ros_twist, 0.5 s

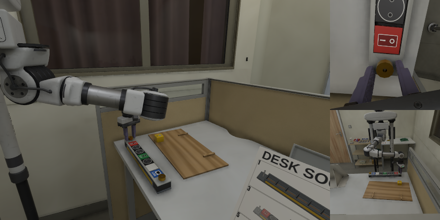R 591 216 59, 0 0 -100, -95 -30 0, 36. Base. Camera 325 -648 480, 47 84 -29, 87 -49 -1

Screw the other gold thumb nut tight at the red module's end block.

twist: {linear: {x: -0.001, y: 0.000, z: -0.001}, angular: {x: -0.01, y: 0.00, z: 1.96}}
gripper: {position: 0.036}
cmd_vel: {linear: {x: 0.000, y: 0.000}, angular: {z: 0.000}}
